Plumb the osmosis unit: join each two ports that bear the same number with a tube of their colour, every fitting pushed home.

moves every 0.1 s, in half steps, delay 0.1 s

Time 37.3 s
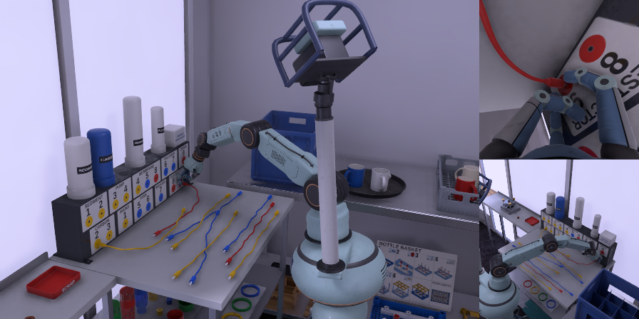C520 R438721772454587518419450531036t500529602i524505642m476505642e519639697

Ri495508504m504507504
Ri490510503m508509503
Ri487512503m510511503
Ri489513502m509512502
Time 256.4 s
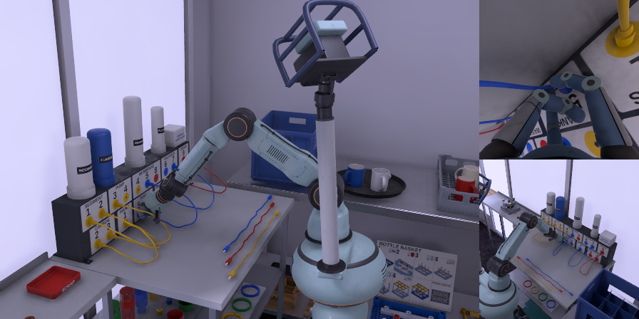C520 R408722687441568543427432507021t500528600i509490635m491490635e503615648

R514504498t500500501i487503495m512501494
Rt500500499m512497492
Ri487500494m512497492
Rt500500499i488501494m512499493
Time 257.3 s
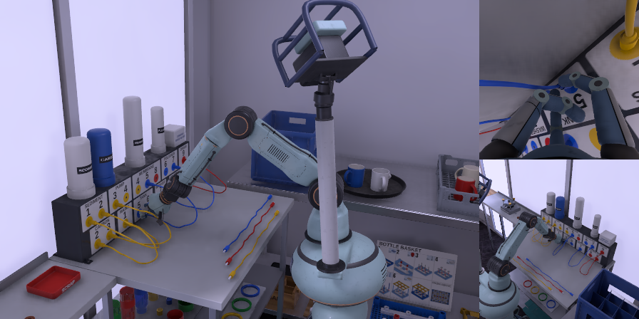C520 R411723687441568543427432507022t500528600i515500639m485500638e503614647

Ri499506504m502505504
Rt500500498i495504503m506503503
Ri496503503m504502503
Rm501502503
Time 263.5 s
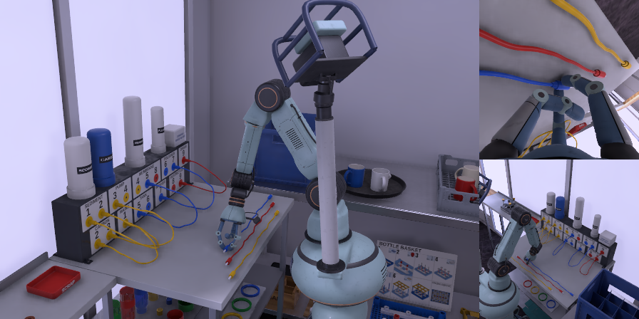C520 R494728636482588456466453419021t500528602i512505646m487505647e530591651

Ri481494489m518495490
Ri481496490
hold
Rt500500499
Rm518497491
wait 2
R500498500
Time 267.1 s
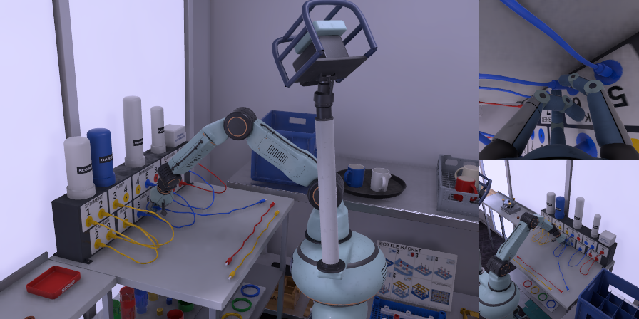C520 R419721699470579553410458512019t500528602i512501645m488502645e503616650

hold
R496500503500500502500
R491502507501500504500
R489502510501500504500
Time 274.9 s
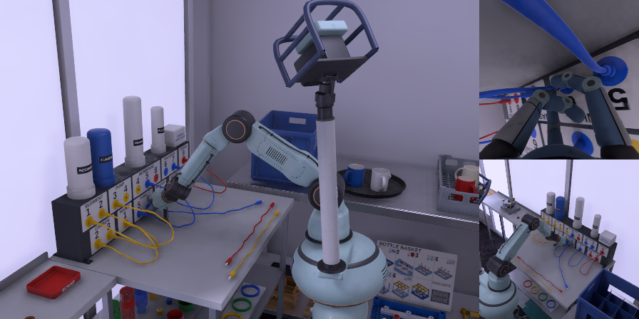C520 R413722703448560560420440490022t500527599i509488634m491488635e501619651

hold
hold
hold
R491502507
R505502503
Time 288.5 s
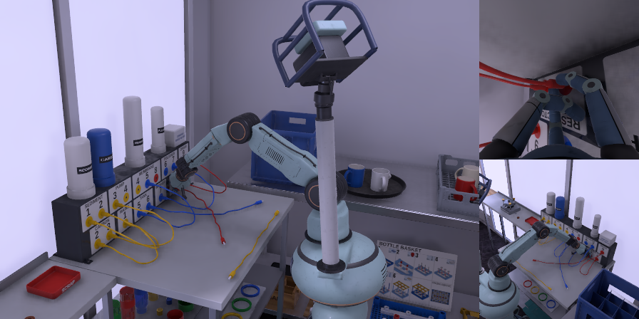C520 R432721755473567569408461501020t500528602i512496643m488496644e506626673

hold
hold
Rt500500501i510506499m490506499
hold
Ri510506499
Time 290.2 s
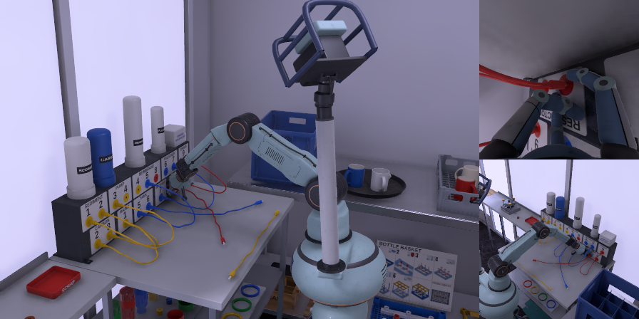C520 R432722755472566570408461500037t500529603i525507646m476508646e506626673

R526504498507486517500i501503497m498499498
R532508495507484519500i500498500m501499501
R528506496507484517500i499498503m503501503
R519504495504488514500i497498503m504502503
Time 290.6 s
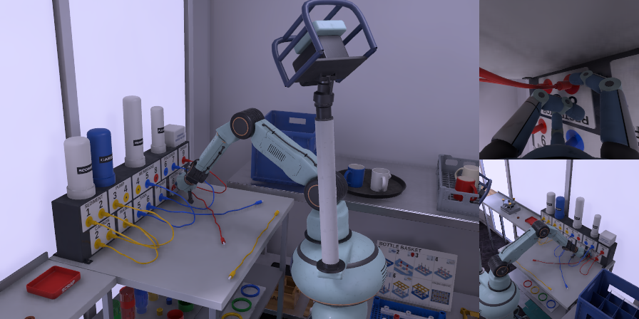C520 R436722754458558569414451489039t500529603i524512642m474509643e510622675

R507502495501492508500i498500503m503502502
R502500498m502502501
Ri499501501
hold
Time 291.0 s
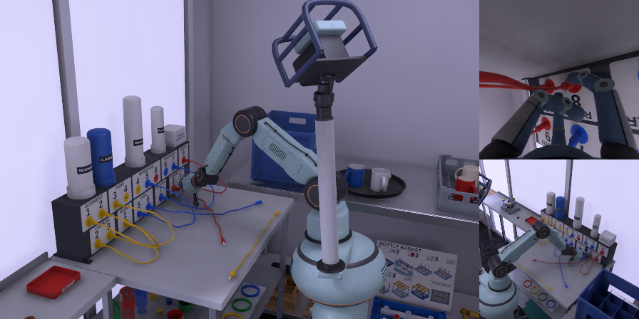C520 R439723753450554567418446482036t500529603i522511646m478511647e512621677

Ri491496500m509496500
Ri486492495m514492495
Ri484491492m516491492
Ri484491491m516491491
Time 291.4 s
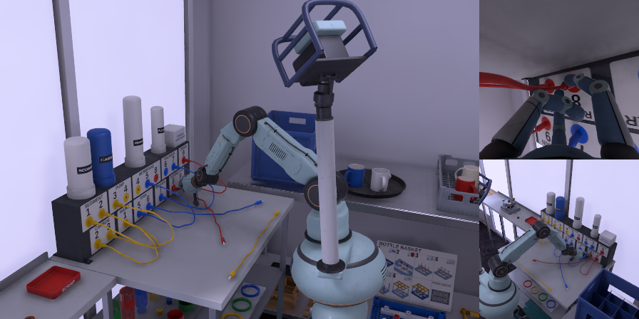C520 R439723754450554567418446482023t500529603i513507645m487507645e512621677

Ri485492490m515492490
Ri484494490m515493490
Ri484496490m515495490
Rt500500498
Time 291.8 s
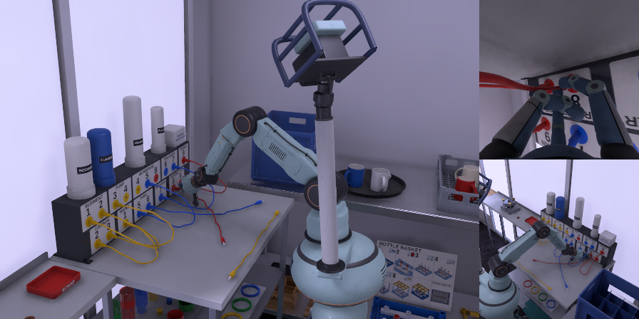C520 R438723754450554568418446482016t500528603i510502642m491502642e512621677

Rt500499497
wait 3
R496498501
R488496502
R483496505
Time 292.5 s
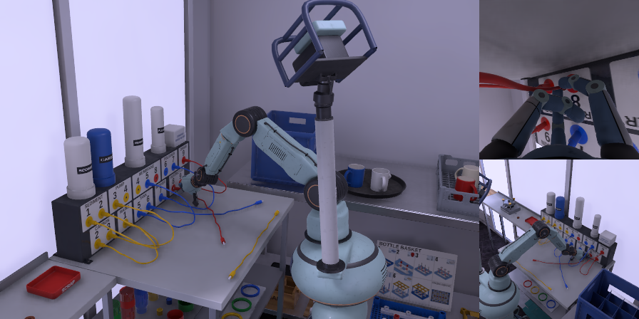C520 R438723754450554567418446482015t500528600i509501641m491502641e512621677

R477498508
R471498509t500501502i485502493m514501493
R467498511t500501500i485505495m514504495
R463498512t500500499i487505496m515505494
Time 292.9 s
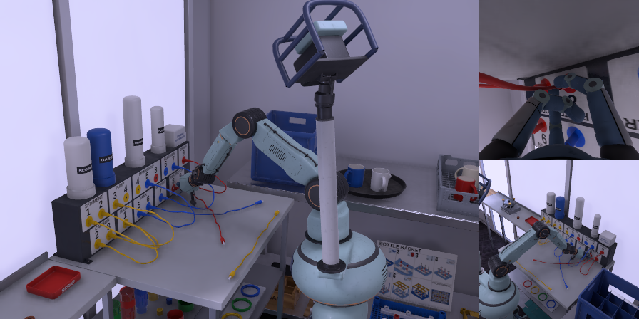C520 R435722754450555567418446483017t500528600i509493637m491494637e511622677

R461498512m515507496
R469498511m512506497
Rt500500501
hold
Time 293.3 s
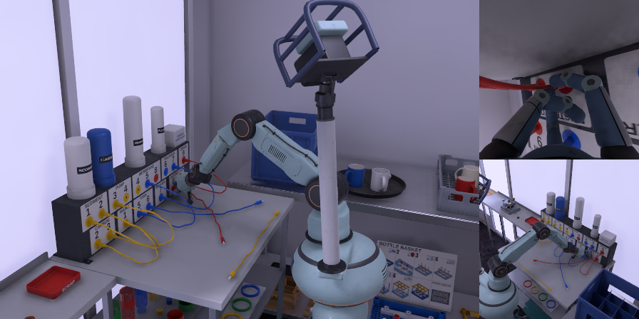C520 R432722755451555567417446483024t500528599i510486634m492487634e510624677

hold
R491502505
R504502501
R514502500
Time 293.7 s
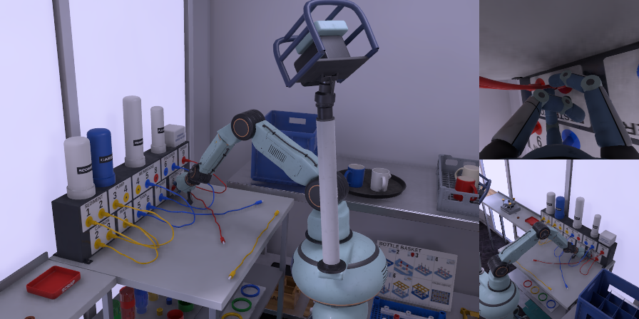C520 R432722755450555568418446483024t500528600i510487634m491487634e510624677

R520502497
R514502498t500500499i486504495m513502494
Ri487500493m513498492
Ri487500494m512498493
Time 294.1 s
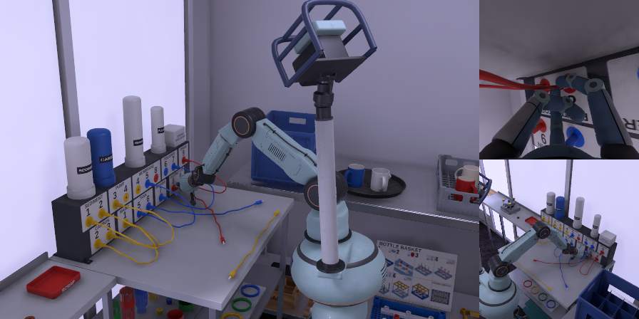C520 R436722754450554567418446482015t500528600i510497640m491498640e511622677

Rt500500501i488501495m512500494
Ri508505502m493504502
Rt500500502i508504499m492504499
Ri508503499m492503499
Rt500500502i509505501m491505501
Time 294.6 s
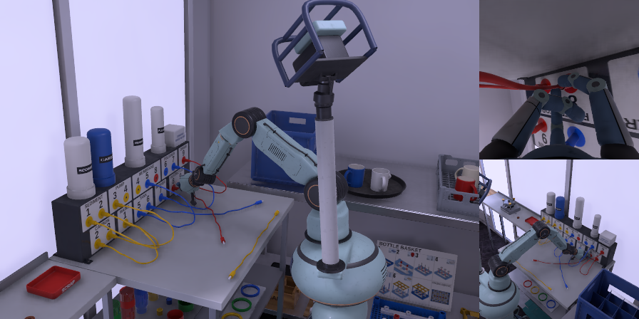C520 R436722754450554568418446482020t500528601i514500641m488500640e511622677

Ri504507505m495507505
Rt500500498i498506504m500505504
Ri495504503m503503503
Ri497502503m503502503
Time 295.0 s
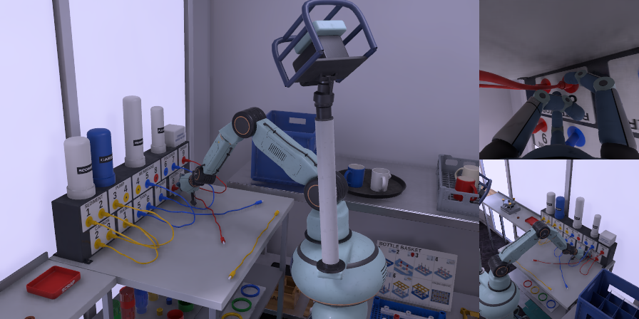C520 R436722754450554568418446482030t500528602i520507644m481507643e511622677

Rm501502503
Ri500501502
Rt500500501
Rt500500502
hold
Rt500500502
R502498500495500491500
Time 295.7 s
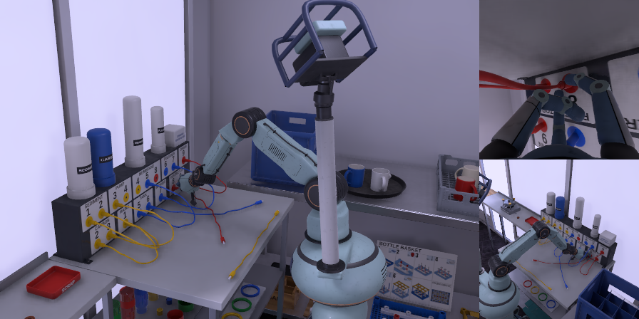C520 R436722754450554568418446482028t500528601i517509647m483509647e511622677

R504496499489502481500
R502494498487502480500
R501494496487500482500
R502494498487500482500
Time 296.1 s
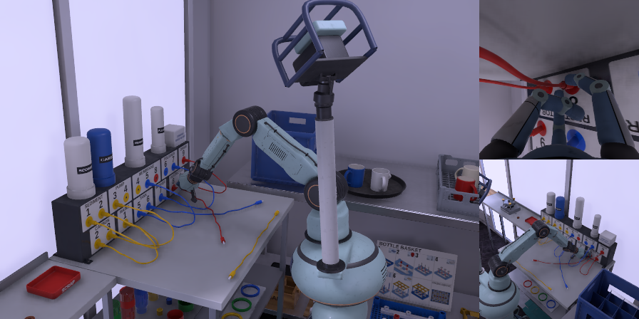C520 R437722754457563564412454487028t500528603i517509647m483509647e512620676

R502496498487502484500
R502498498487502484500
R502498498487500480500
R501496496484500476500
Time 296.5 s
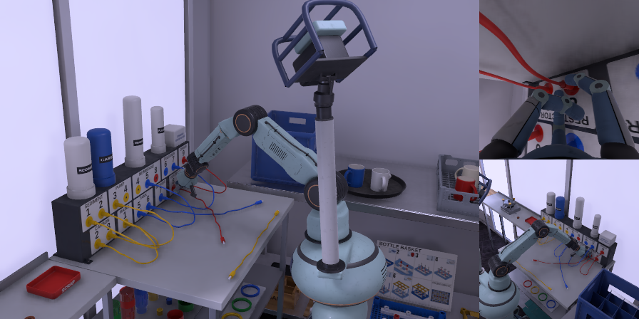C520 R437721753465574558407463491028t500528603i517509647m483509647e512620676

R503496493479502469500
R503494491472502462500
R507488481474496474500
R517480469481492495500
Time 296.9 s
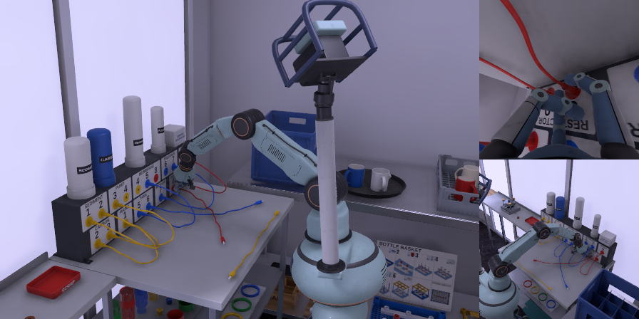C520 R438720752484588545401484496028t500528603i517509647m483509647e509625677

R528470459486486516500
R537466450489478534500
R543462449485474537500
R545458451480472525500
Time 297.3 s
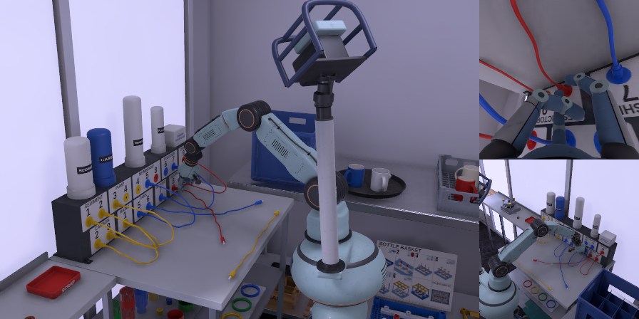C520 R443715743471590533404474487028t500528603i517509647m483509647e517612675

R538460448481468521500
R532466446490466526500
R531472449501468530500
R528484455511472531500
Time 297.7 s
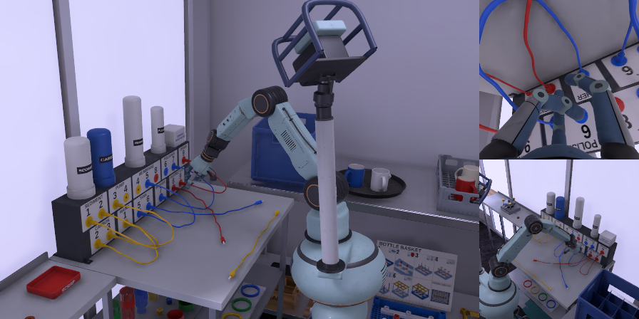C520 R451706731449585514416454470028t500528603i517509647m483509647e530599672

R526496456514472526500
R533506440509462517500
R542514419503448506500
R547516408495442495500
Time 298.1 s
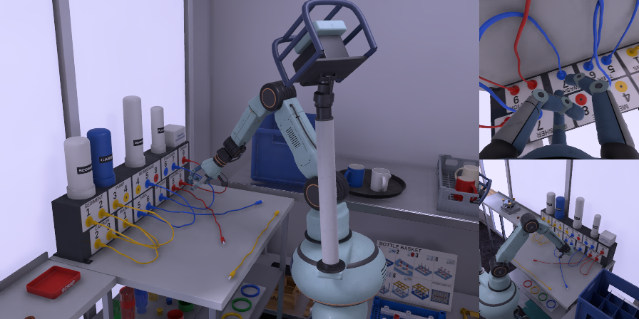C520 R457704719432573506435444448028t500528603i517509647m483509647e536594670

R546520404490440485500
R546522404489440479500
R546522404492442477500
R546522404494440477500
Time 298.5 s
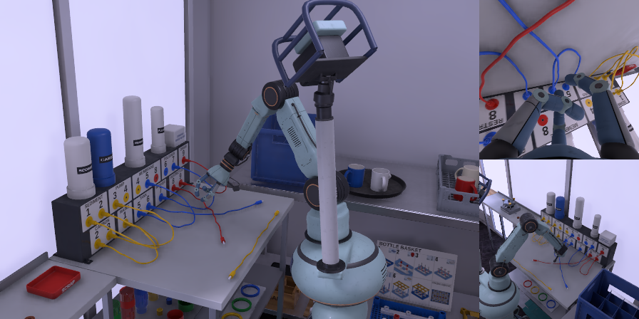C520 R467708697442577474458445428028t500528603i517509647m483509647e537593669

R544522406496440476500
R542522406500440476500
R542520405505440477500
R541518409505444479500
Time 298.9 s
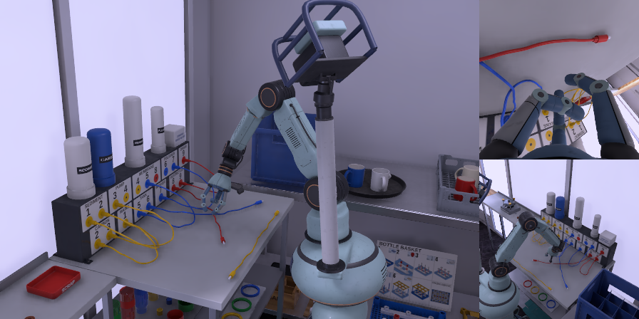C520 R477713675472584453484448416028t500528603i517509647m483509647e534593665

R540518415507448481500
R533516428506456485500
R525512441504468489500
R513508468503484493500
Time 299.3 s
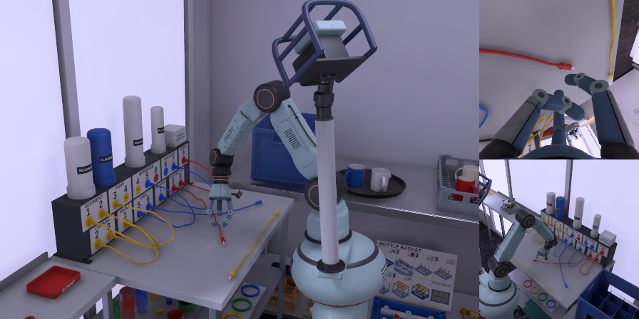C520 R486717657502588452511452413028t500528603i517509647m483509647e529593658

R505502491
R500500500
hold
hold
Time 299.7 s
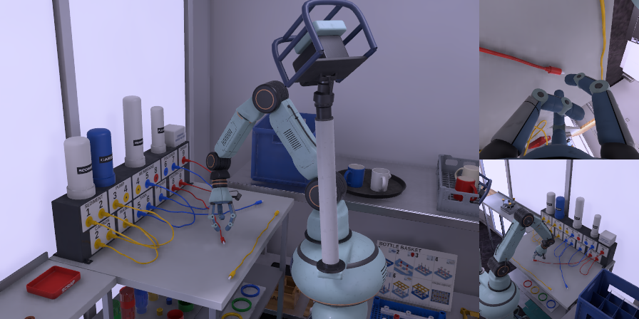C520 R488718652508588454516453413028t500528603i517509647m483509647e528593655

hold
R500516500
R500534498
R500540498500498500500
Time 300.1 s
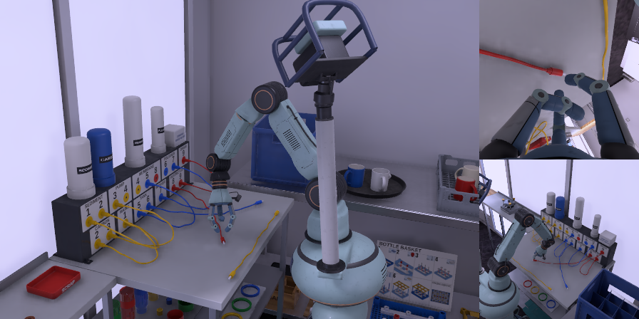C520 R488720652508588454516453413028t500528603i517509647m483509647e527594656

R500538498
R502530498
R500522500
hold
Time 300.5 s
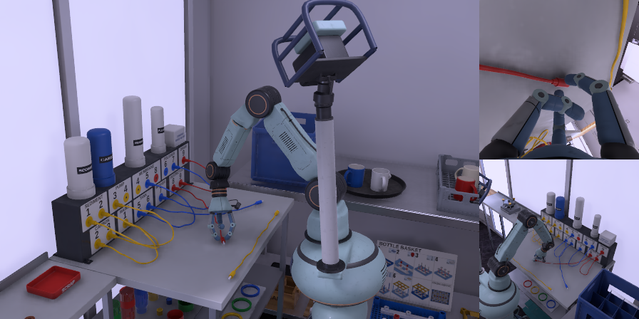C520 R488728652509588454516453413028t500528603i517509647m483509647e523598658

R500504500
hold
hold
hold
hold
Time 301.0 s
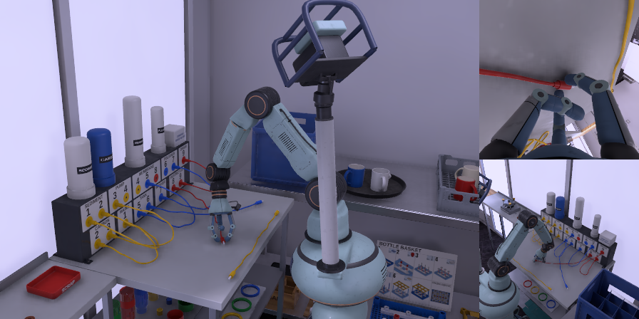C520 R488729652509588454516453413028t500528603i517509647m483509647e522599658

Ri491496500m508496500
Ri483491493m517491493
Ri482490491m517490492
Ri480488487m520489487
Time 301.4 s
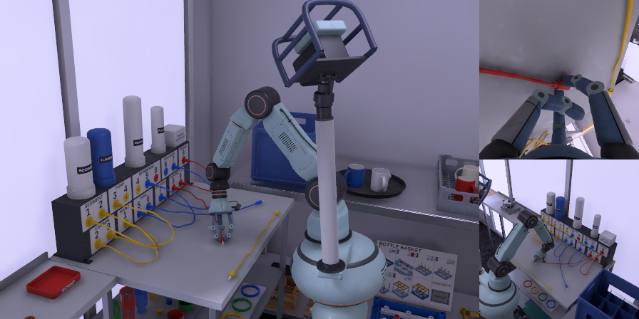C520 R488728652509588454516453413021t500528603i513507647m487506647e522599658

Ri479490487m520491487
R500502502i480493488m520493488
Ri480495489m520496490
Rm520497490
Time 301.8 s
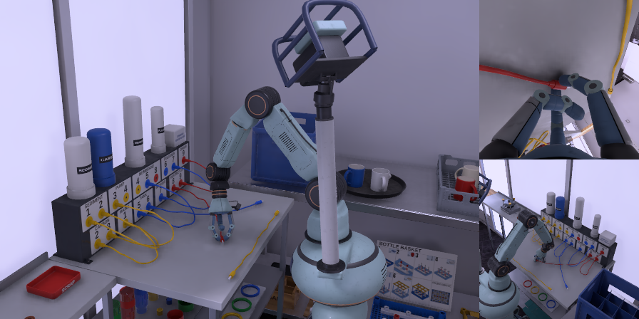C520 R488728652509588454516453413019t500528603i512501645m487501645e522599658

Rt500500499
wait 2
R500498500
R498492502
R492480513500502500500
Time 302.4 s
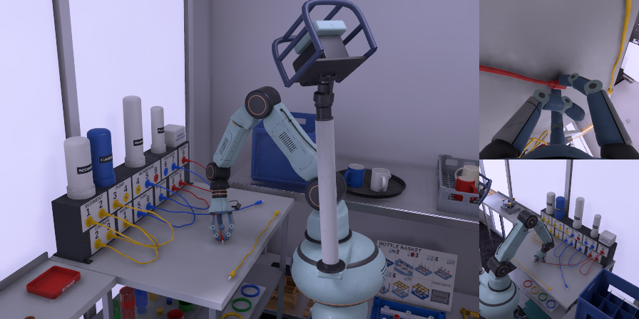C520 R488728652509588454516453413019t500528602i512501645m488501645e522598658

R484468527500508498500
R478456540501524494500
R473446549500540490500
R468440555500550488500
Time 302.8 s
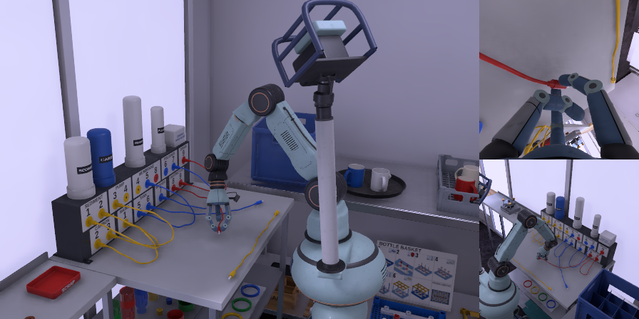C520 R484720659505588453503453412018t500528602i512501645m488501645e525596659

R463442562498556488500
R461446565498558488500
R460446567496558486500
R461446565494558487500
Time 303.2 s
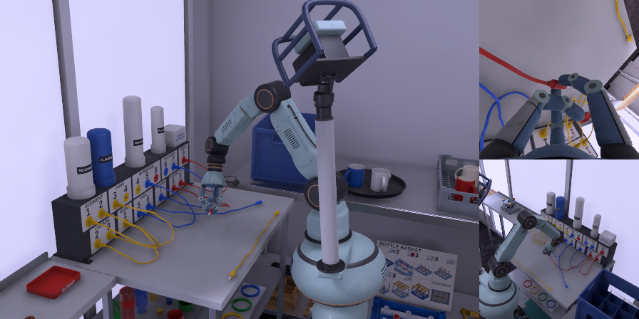C520 R476707673493588452462453420019t500528602i512501645m488501645e530594662

R462448567492558489500
R462448567493558491500
R462448567491558491500
R459448565489558492500
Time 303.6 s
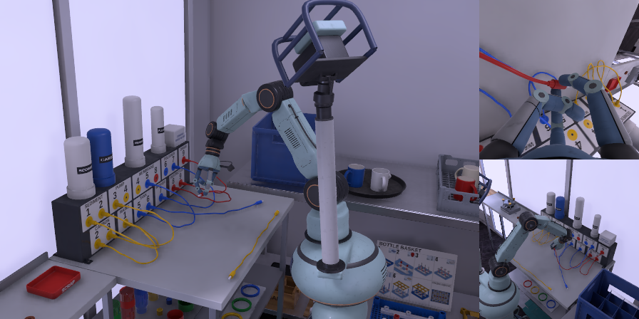C520 R467695688479586453428454448019t500528602i512501645m488501645e533594666

R457450565489560492500
R451458562489558494500
R440470560487558496500
R429486551488558498500
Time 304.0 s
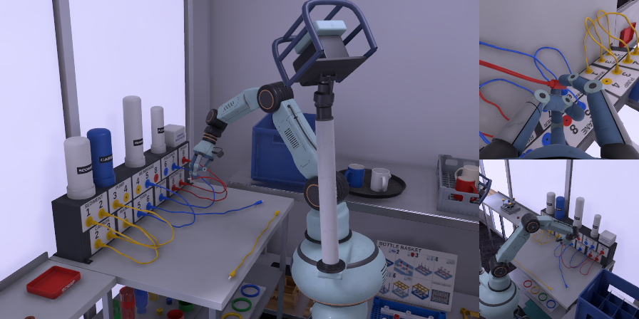C520 R456685702464583458411456488019t500528602i512501645m488501645e533596670

R422500544488560500500
R419514537488560500500
R420526531488556502500
R430534529490548503500
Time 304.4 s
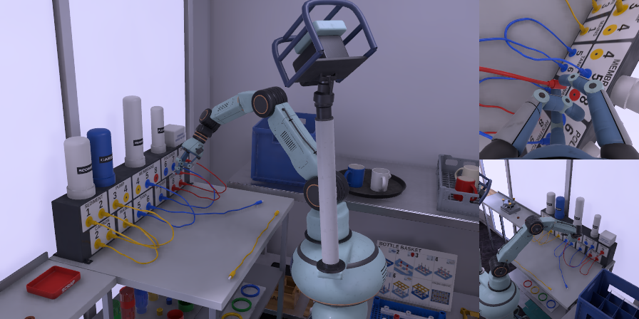C520 R439685712449580469415458532019t500528602i512501645m488501645e529601674

R441536527492536503500
R457532521496520503500
R470524515
R485512508
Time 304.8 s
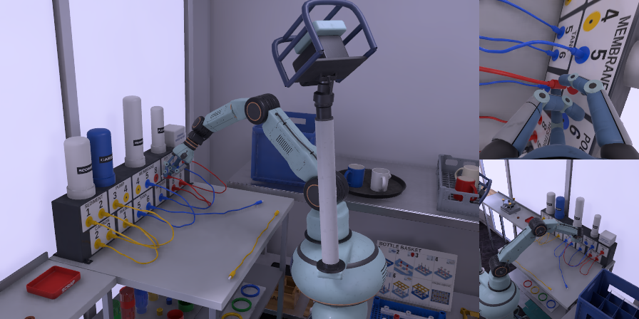C520 R427692718442578477425459552018t500528602i512501645m488501645e522609677

R496506501
hold
R500500500
hold
hold
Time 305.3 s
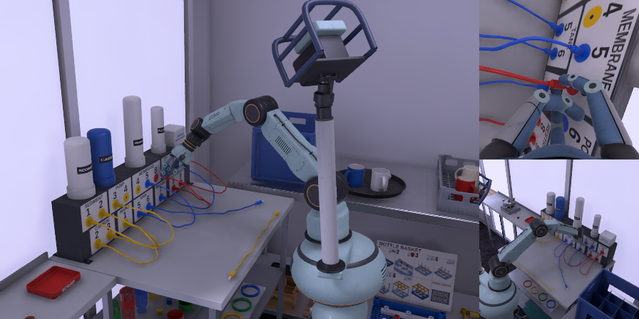C520 R426693719441578478425459552019t500528602i512501645m488501645e521611678

hold
R494502501500502502500
R488502504
R487504506502500502500
R487506506502500502500
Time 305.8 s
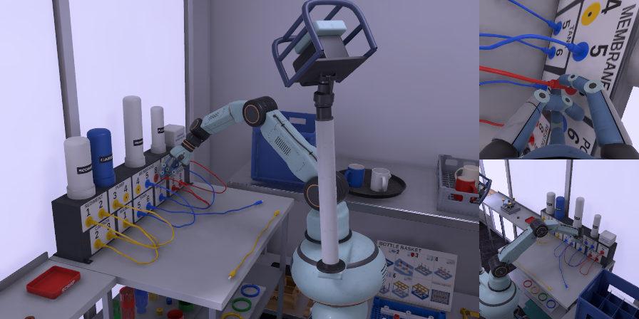C520 R424694719440577478426458552018t500528602i512501645m488501645e521611678

R489506506
R491506505
R493506505
R493506505500500502500
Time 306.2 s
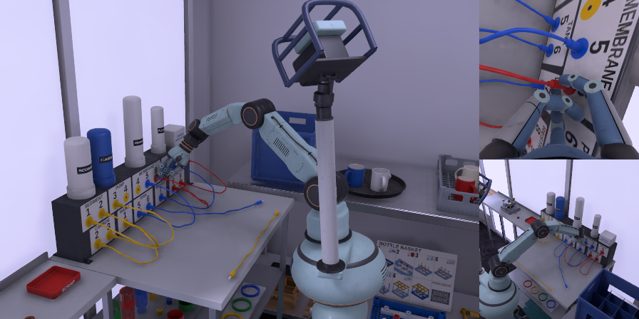C520 R422695720440577479426457552019t500528602i512501645m488501645e519614679

R492504503
R494500503
hold
hold
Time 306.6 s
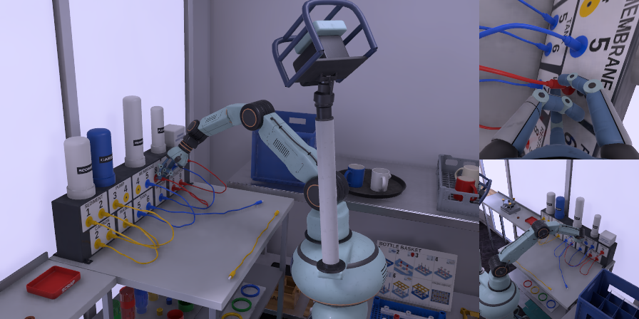C520 R421695721439577479427456552019t500528602i512499644m488499644e518615679

hold
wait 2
R490500502506500497500
R482498503513500494500
R482498501525500492500
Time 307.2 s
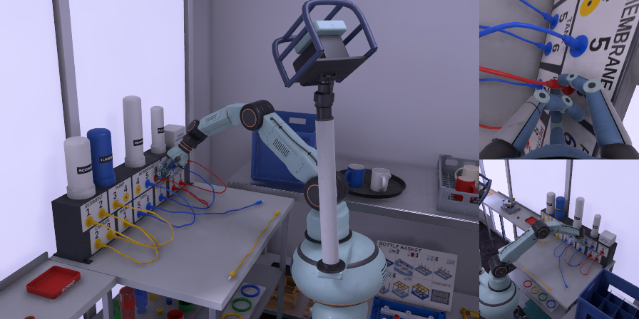C520 R420695721440578480426456551019t500528602i512498644m488499644e518615679

R487498496533500489500
R491500493534502487500
R493500495534502487500
R493500497523500492500
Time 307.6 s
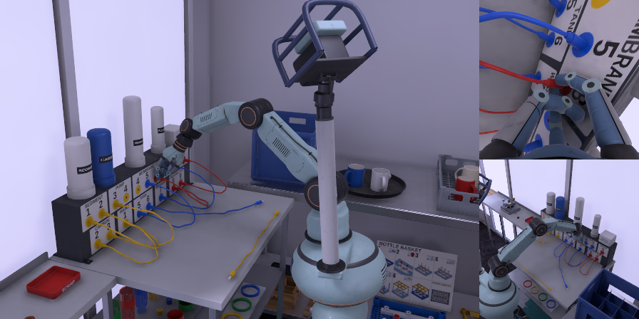C520 R419695721447585497423453542019t500528602i511496643m488497643e516612673

hold
R496500501
hold
hold
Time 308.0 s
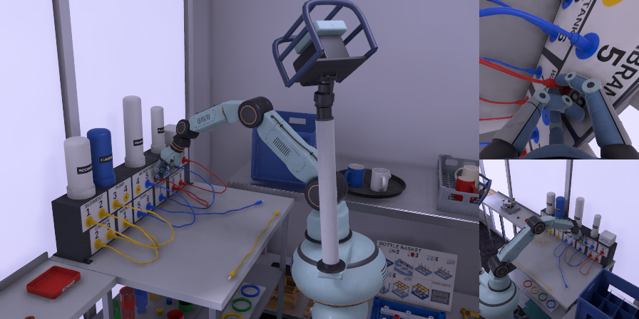C520 R418695721450586506421451537019t500528602i511496643m488497643e516610670

Ri510506499m490506499
hold
Rt500500501i510506499m490506499
Rt500501500i512506500m489506499
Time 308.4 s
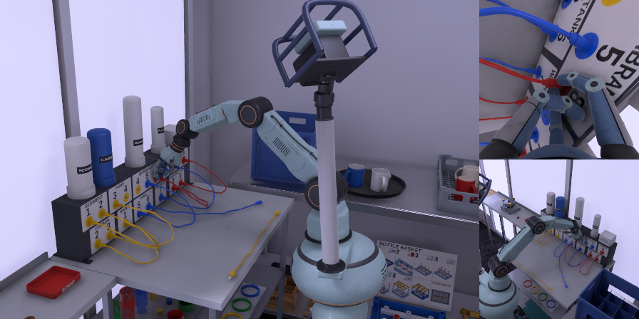C520 R418695721450586506421451537023t500528601i515499642m484500642e516610670

Rt500499498i510505502m491505501
Rt500498496i506503502m488507501
Rt500499500i507504504m488508503
Rt500501503i507506504m489509503
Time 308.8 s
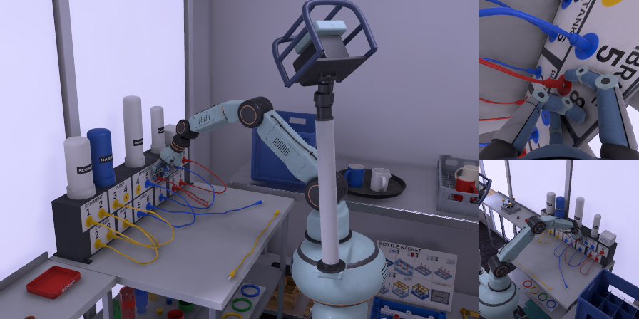C520 R418695721450586506421451537037t500527599i526503642m474504642e516610670

Ri506506504m494509504
Ri504506502m501508504
Ri500505501m508506504
hold
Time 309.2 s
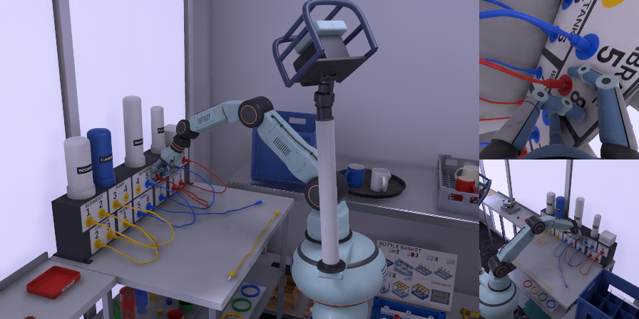C520 R419695721450586506421451537046t500528602i531505646m467506644e516610670

R496502501i494498497m509497497
R504506497503500510500i491498496m507498496
R515510492507502519500i490498495m503499496
R525510490508504525500i494501498m502501498
